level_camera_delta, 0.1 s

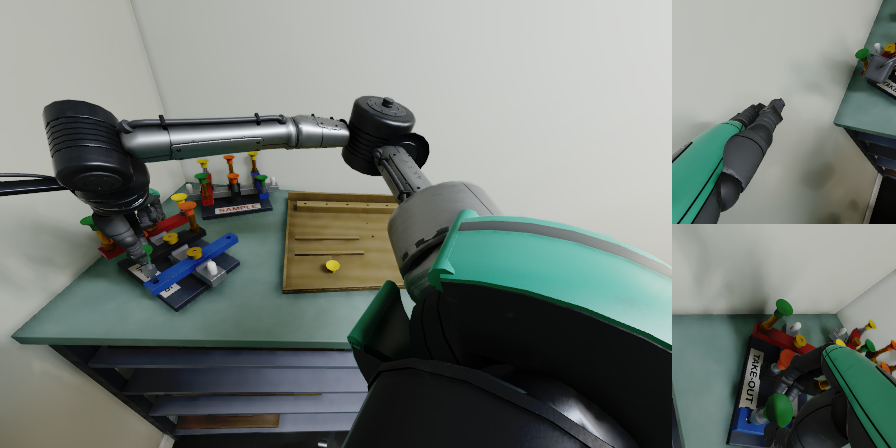R -296 286 274, 2 100 0, -68 1 73, 28, tips 15 25 124, 24 67 125, 6 68 126, -11 43 56, -22 42 51. L -344 113 -1, -1 100 -1, 82 0 -57, 29, tips 55 -104 74, 27 -143 97, 4 -154 102, -18 -145 97, -39 -120 88. Base. Head -55 31. Camera 1303, 6 58 81, 99 -11 0

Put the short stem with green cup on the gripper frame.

R501505500500500500486t501509498i499496499m500495499r500500500l501499501 L500500500500500500501t500500500i500501501m500501501r500500500l499497496 B500500500
